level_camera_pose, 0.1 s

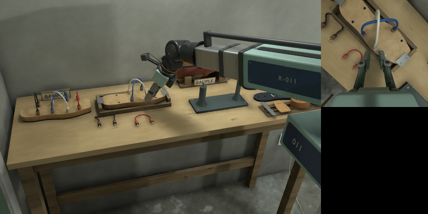R -22 649 1025, -40 89 20, 46 1 89, 23. Camera 713, 1 57 82, 100 -2 0
R494662506460589520546501589023

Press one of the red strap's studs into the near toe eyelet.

R496661502477596517559500581023
